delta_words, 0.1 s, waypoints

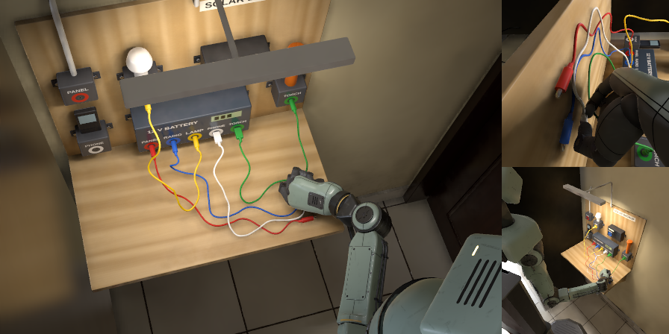R 224 1489 681, 0 64 77, -100 -2 2, 1, tips 22 40 128, 25 69 130, 8 52 81, -13 49 72. Base. Camera 2405, 6 90 43, 100 -7 0

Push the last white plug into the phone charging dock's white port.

R right 1 up 8 near 7 tipaway 0 close 1t501505498i500494498m500500497r500500499 B500500500
